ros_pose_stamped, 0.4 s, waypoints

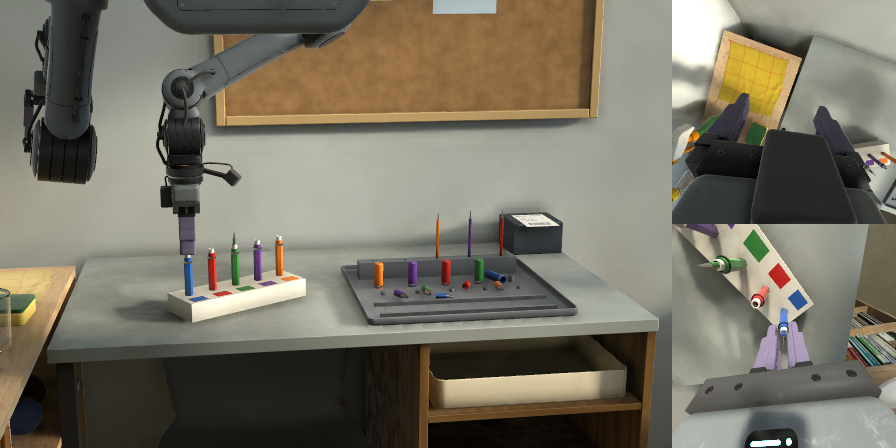R 294 120 132, 1 1 -100, -100 -2 -1, 15. L 466 368 326, 40 19 -90, 17 -98 -12, 94. Base. Camera -1459 81 579, 96 -13 -23, -14 -99 0
right_pose: {position: {x: 0.2935, y: 0.1200, z: 0.1315}, orientation: {x: -0.713, y: 0.701, z: 0.001, w: 0.004}}
right_gripper: {position: 0.0147}
left_pose: {position: {x: 0.4662, y: 0.3681, z: 0.3262}, orientation: {x: -0.971, y: -0.071, z: -0.212, w: 0.080}}
left_gripper: {position: 0.0940}
base: {forward: 0.0000, left: 0.0000, turn_left: 0.000}

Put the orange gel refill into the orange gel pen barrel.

right_pose: {position: {x: 0.2954, y: 0.1146, z: 0.1597}, orientation: {x: -0.713, y: 0.701, z: 0.001, w: 0.004}}
left_pose: {position: {x: 0.4662, y: 0.3681, z: 0.3262}, orientation: {x: -0.971, y: -0.070, z: -0.213, w: 0.081}}
base: {forward: 0.0000, left: 0.0001, turn_left: 0.000}
